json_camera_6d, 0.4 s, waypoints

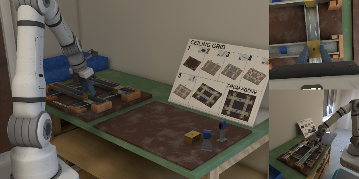R -194 10 1640, 26 81 52, 70 21 -69, 34. Camera 1471, -3 -94 -33
{"arm": {"position": [-0.194, 0.010, 1.640], "rotation": [0.668, -0.542, 0.510, 0.696, 0.214, -0.685], "gripper": 0.034}}

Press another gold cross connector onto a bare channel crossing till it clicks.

{"arm": {"position": [-0.193, 0.035, 1.649], "rotation": [0.668, -0.542, 0.510, 0.697, 0.214, -0.685], "gripper": 0.001}}
